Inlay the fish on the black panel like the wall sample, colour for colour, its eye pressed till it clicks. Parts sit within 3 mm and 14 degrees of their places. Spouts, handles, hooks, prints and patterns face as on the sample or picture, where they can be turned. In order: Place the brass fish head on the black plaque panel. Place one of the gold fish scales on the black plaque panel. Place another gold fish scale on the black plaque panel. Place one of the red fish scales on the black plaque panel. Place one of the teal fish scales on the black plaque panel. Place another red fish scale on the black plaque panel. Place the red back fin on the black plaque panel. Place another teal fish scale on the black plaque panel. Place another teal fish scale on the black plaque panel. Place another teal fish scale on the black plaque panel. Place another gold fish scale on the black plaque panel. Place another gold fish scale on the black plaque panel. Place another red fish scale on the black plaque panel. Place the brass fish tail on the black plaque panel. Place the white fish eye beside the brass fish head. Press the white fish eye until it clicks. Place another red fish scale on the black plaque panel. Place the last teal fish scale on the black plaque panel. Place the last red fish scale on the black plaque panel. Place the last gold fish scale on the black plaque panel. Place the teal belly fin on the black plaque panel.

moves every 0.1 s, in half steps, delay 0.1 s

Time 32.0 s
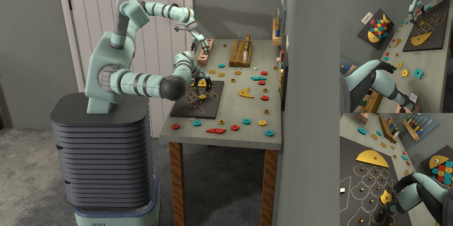C529 R526704670500600500588500548037t513515604i517564605m503564606e493657585 L528693763500600500427500568080t513510603i518411604m503410605e449645817

R537494461500510500500t500499501m500501500
R552498445500514500500
R562498434500516500500
R566498431500518500500
R566498429501518498500
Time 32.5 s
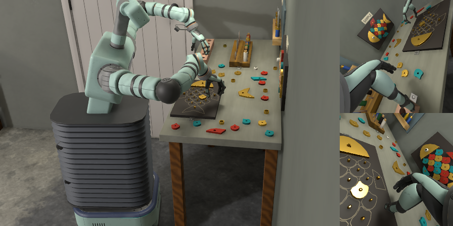C529 R540704656499600500593501538039t513513605i517565605m503565605e488657579 L528693763500600500427500568080t513510603i518411604m503410605e449645817

R566498429501518498500
R566498431498518499500
R568498430498518499500
R568498430501518498500
R566498431499518497500
